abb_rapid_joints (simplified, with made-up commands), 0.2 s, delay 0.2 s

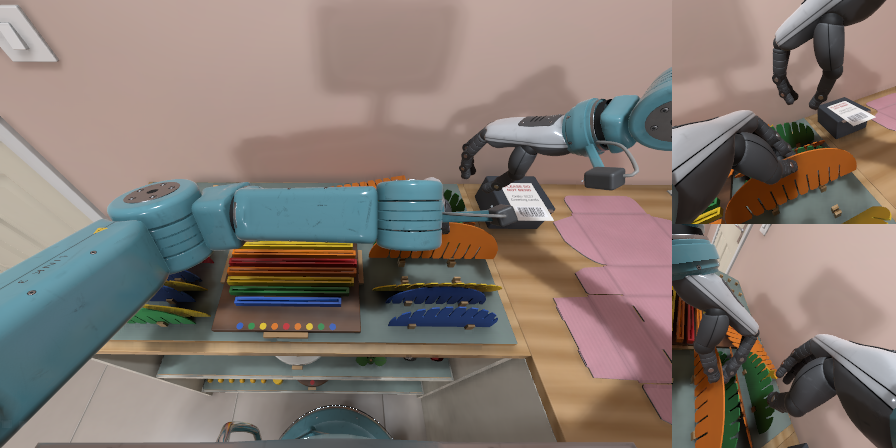R joints 59 64 -39 120 77 -66 7, 494 -241 214, 11 9 -99, 77 63 14, 24, tips 15 28 124, 21 66 125, 4 66 125. L joints 77 -2 -83 101 26 -81 109, 444 -187 153, 3 -51 -86, -100 -1 -3, 0, tips 16 -39 124, 22 -52 126, 3 -52 125. Torso joints 278. Base. Head 0 52. Camera 155 -1 525, 62 0 -79, 0 -100 0
T_ROB_R: MoveAbsJ [59.1,64.4,-38.8,119.6,76.9,-65.7,7.5], v10, fine, tool0;
T_ROB_R: g_MoveTo 23.7;
T_ROB_R: Set_thumb [14.7,27.6,124.1];
T_ROB_R: Set_index [20.6,66.3,125.0];
T_ROB_R: Set_middle [4.4,66.3,125.0];
T_ROB_L: MoveAbsJ [77.0,-2.1,-83.4,100.7,26.2,-80.6,109.4], v10, fine, tool0;
T_ROB_L: g_MoveTo 0.0;
T_ROB_L: Set_thumb [16.0,-39.3,123.7];
T_ROB_L: Set_index [21.7,-51.7,125.8];
T_ROB_L: Set_middle [3.4,-51.7,125.4];
Set_torso [277.6];
Set_base [0.0,0.0,0.0];
Set_head [0.0,52.0];

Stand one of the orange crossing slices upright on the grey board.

T_ROB_R: MoveAbsJ [59.0,64.4,-38.8,119.5,76.9,-65.6,7.4], v10, fine, tool0;
T_ROB_R: g_MoveTo 24.0;
T_ROB_R: Set_thumb [14.7,27.4,124.1];
T_ROB_R: Set_index [20.6,66.4,124.9];
T_ROB_R: Set_middle [4.4,65.7,125.1];
T_ROB_L: MoveAbsJ [77.7,-2.2,-86.9,99.2,25.7,-77.8,112.2], v80, fine, tool0;
T_ROB_L: Set_thumb [17.5,-49.5,120.1];
T_ROB_L: Set_index [20.0,-44.7,123.0];
T_ROB_L: Set_middle [3.7,-48.3,123.9];
Set_head [-0.2,52.0];
